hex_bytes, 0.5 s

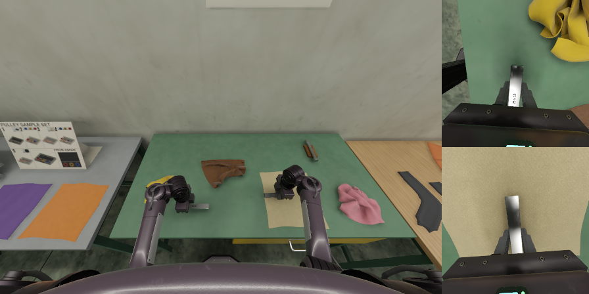R 306 755 322, 0 100 0, -1 0 -100, 25. L -162 728 254, 0 100 0, 0 0 100, 25. Base. Head 0 49. Camera 1652, 0 75 66, 100 0 0

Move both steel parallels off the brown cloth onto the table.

7FA802801800800800FF0B805CB861800800800FFF800800800800800
